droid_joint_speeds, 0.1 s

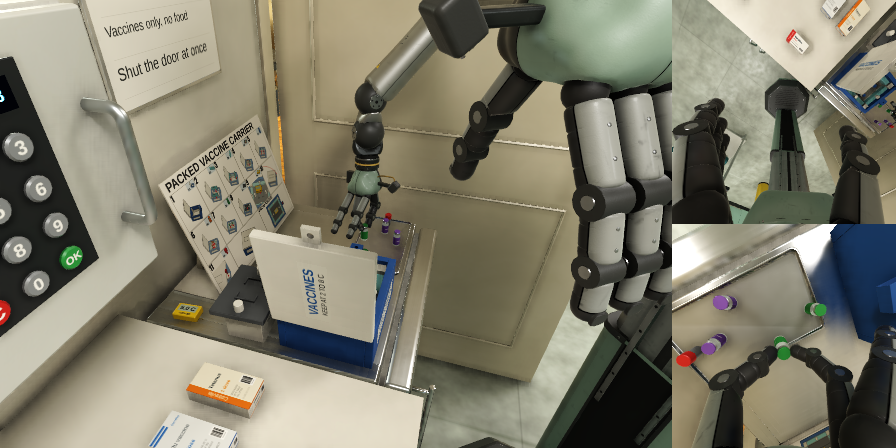R joints 68 98 -115 100 -39 8 55, 258 -555 81, 6 20 -98, 83 54 17, 13, tips 0 -16 145, 23 98 133, 0 14 147, -23 99 132. L joints 133 23 -96 114 -84 41 -89, 407 60 526, 0 0 -100, 0 -100 0, 126, tips 0 76 145, 23 -74 147, 0 -74 147, -23 -74 147. Torso joints 934. Base. Camera 595 230 665, -26 -78 -57, -95 31 1

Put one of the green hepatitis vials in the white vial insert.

[0.08, 0.36, 0.64, 0.44, -0.72, -0.08, -0.13, 1.00, 0.000, 0.000, 0.000, 0.000, 0.000, 0.000, 0.000, 0.000, 0.000, 0.000, 0.000, 0.000, 0.00, -0.01, -0.01, -0.03, 0.00, 0.00, -0.02, 0.00, 0.000, 0.000, 0.000, 0.000, 0.000, 0.000, 0.000, 0.000, 0.000, 0.000, 0.000, 0.000, -0.002, 0.000, 0.000, 0.00]
